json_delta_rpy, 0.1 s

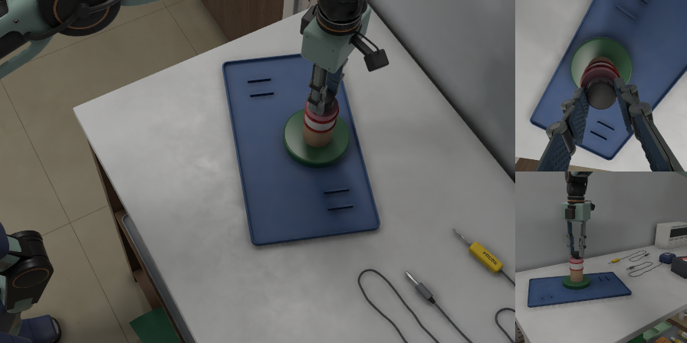R 700 0 150, 0 0 -100, -82 -57 0, 34. Camera 320 -605 1143, 20 44 -87, 93 -36 3

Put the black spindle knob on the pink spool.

{"arm": {"rotation": {"roll": 0.0, "pitch": -0.5, "yaw": -12.1}, "grip": 0.22}}
